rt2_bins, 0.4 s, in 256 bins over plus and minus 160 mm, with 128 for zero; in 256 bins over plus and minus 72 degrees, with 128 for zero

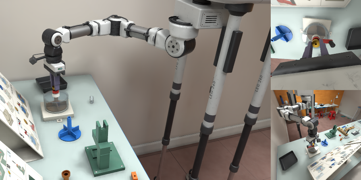R 766 -135 139, 1 1 -100, 32 -95 0, 24. Base. Camera 871 985 743, -36 -80 -48, -93 36 8

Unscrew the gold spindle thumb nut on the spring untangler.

0 128 128 128 128 128 209 254 128 128 128
